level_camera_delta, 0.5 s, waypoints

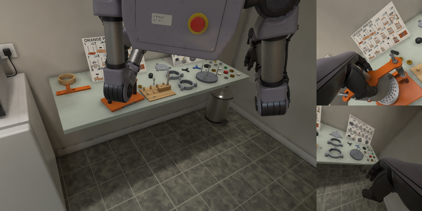R 486 396 938, -3 100 1, 17 -1 99, 31, tips 15 24 124, 22 69 125, 5 70 126, -11 40 66, -27 38 59. L -175 462 1010, -2 100 -2, 63 0 -78, 43, tips 15 -16 124, 23 -74 125, 5 -75 126, -12 -43 56, -28 -40 50. Base. Camera 1479, 3 58 81, 100 -6 0

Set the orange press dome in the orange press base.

R500500500500500500501t500500500i500499500m500500500r500500500l500500500 L500493499503500499485t503470493i499514497m500515495r500500500l500500500 B500500500
